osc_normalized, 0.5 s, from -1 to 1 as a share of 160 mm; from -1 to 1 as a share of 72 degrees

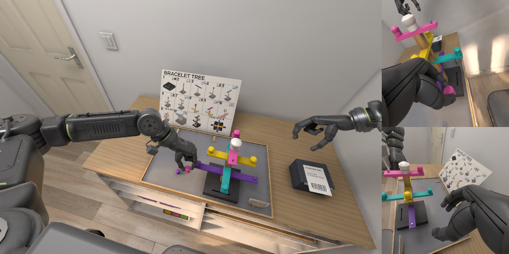R 493 -239 298, -38 32 -87, 65 76 0, 41, tips 12 12 104, 20 66 105, 6 66 105, -8 34 55, -18 33 50. L 371 95 197, -31 -13 -94, -36 93 -1, 7, tips 13 -25 104, 13 -53 105, 5 -37 53, -8 -35 47, -18 -35 43. Base. Camera 130 20 675, 65 17 -74, 26 -97 0

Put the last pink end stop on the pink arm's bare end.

[0.000, 0.000, 0.000, 0.000, 0.000, 0.000, -0.02, 0.000, 0.000, 0.000, 0.000, 0.000, 0.000, 0.000, 0.000, 0.000, 0.000, 0.000, 0.000, 0.000, 0.000, 0.000, -0.039, -0.411, 0.512, 0.002, -0.025, -0.134, 1.00, 0.000, 0.000, 0.000, 0.000, 0.000, 0.000, 0.000, 0.000, 0.000, 0.000, 0.000, 0.000, 0.000, 0.000, 0.000, 0.000, 0.000, 0.000]
